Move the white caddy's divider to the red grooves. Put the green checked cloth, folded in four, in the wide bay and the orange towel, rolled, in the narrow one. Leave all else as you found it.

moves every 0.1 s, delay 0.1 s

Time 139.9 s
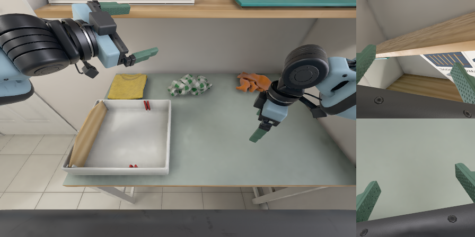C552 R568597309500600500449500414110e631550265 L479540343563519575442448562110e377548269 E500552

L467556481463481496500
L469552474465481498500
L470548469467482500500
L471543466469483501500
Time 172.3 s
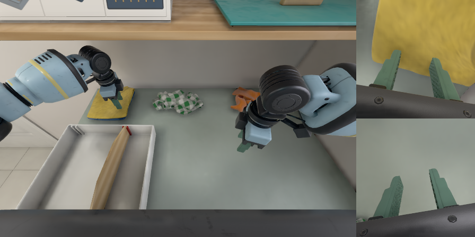C552 R553601295501600500467501406040e625552271 L439615355500600508481492598043e399558285 E500552

L543504518501494499500e541498518
L543504518501497500500
L543505517
L540505515
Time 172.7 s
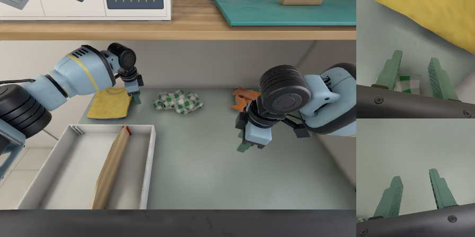C552 R553601295501600501467501406040e625552271 L458616363500600508471492596040e418558293 E500552

L524503509
L508501503
hold
hold
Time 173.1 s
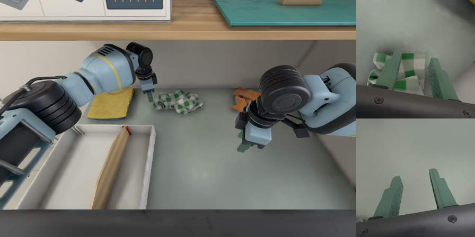C552 R553601295501600500467501406040e625552271 L469618367500600508471492595040e431558296 E500552

L504505503499495496500
L509510505499490492497
L511512506499489491500
L510511507500489491500
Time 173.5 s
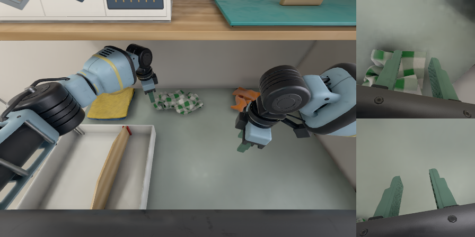C552 R553601295501600501467501406040e625552271 L471620368505600508464495593037e434560296 E500552

L509512505500491493500
L506514503500494495500
L506514503500497497500
L505513503
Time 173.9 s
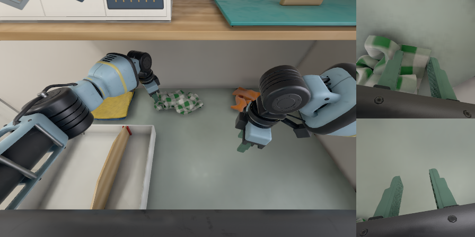C552 R553601295501600501467501406040e625552271 L475625371515599508452500588037e437563295 E500552

L503508502
hold
hold
L501506500500500500500
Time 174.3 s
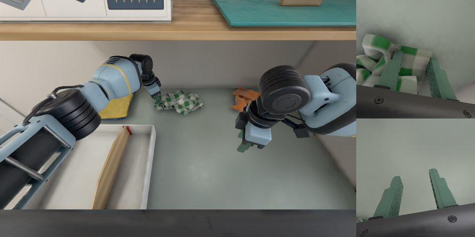C552 R553601296501600501467501406040e625552272 L476627372515598509451500587037e442563296 E500552

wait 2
L501505500
hold
L501505500500500500494
L501504501
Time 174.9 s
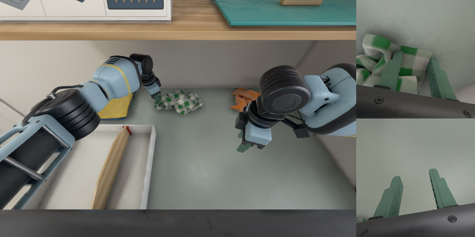C552 R553601295501600501467501406040e625552271 L476627372515598509451500587037e441563295 E500552

L501504501500500500490
L500504501
L499503501500500499494
L499503502
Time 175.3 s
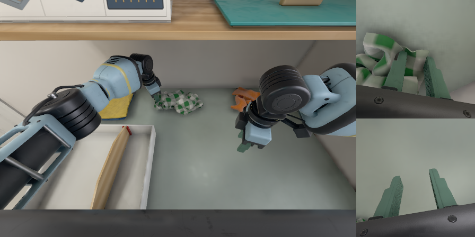C552 R553601295501600501467501406040e625552271 L476627372515598509450500587021e442563295 E500552

L499504501500500500494
L499504501
L499504501500501501494
hold
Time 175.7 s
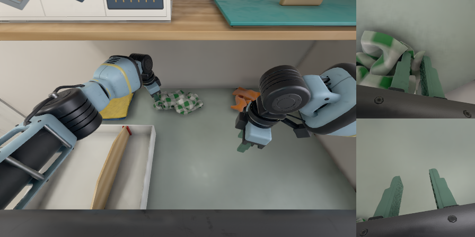C552 R553601295501600501467501406040e625552271 L476627373516598509450500587016e443563295 E500552

L498504501499500500495
L498504501499500500495
hold
L498504501
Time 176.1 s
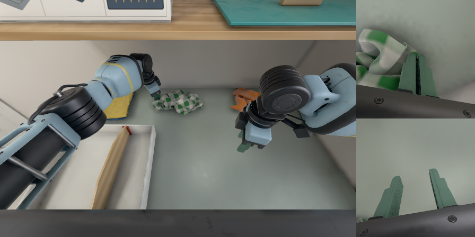C552 R553601295501600501467501406040e625552271 L475627373516598508451501587003e446562295 E500552

hold
hold
L501499498504505503500
L504495496507510506500
